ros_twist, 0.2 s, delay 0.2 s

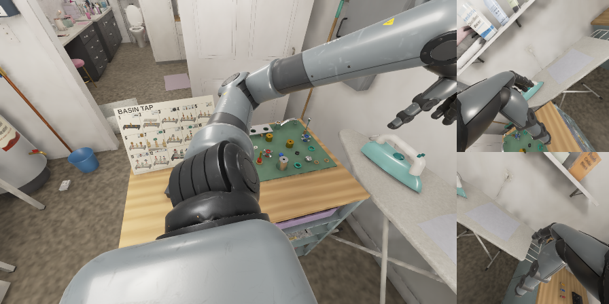R 586 -216 1298, 0 0 -100, 100 0 0, 96, tips 17 -13 122, 29 106 123, 6 107 125, -18 107 121. L 511 290 1342, 0 0 -100, -100 0 0, 96, tips 17 13 122, 29 -106 123, 6 -107 125, -18 -107 121. Base. Head 78 46. Camera 68 79 1557, 15 68 -72, 98 -22 0

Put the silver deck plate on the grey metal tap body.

right_twist: {linear: {x: 0.000, y: 0.000, z: 0.000}, angular: {x: 0.00, y: 0.00, z: 0.00}}
right_gripper: {position: 0.096}
right_thumb: {thumb_x: 0.000, thumb_y: 0.000, thumb_z: 0.000}
right_index: {index_x: 0.000, index_y: 0.000, index_z: 0.000}
right_middle: {middle_x: 0.000, middle_y: 0.000, middle_z: 0.000}
right_ring: {ring_x: 0.000, ring_y: 0.000, ring_z: 0.000}
left_twist: {linear: {x: -0.002, y: 0.142, z: -0.079}, angular: {x: 0.00, y: 0.00, z: 0.36}}
left_gripper: {position: 0.096}
left_thumb: {thumb_x: 0.000, thumb_y: 0.017, thumb_z: -0.007}
left_index: {index_x: 0.000, index_y: -0.005, index_z: -0.002}
left_middle: {middle_x: 0.000, middle_y: 0.000, middle_z: 0.000}
left_ring: {ring_x: 0.000, ring_y: -0.005, ring_z: 0.000}
cmd_vel: {linear: {x: 0.000, y: 0.000}, angular: {z: 0.00}}
head: {pan: 0.00, tilt: 0.00}
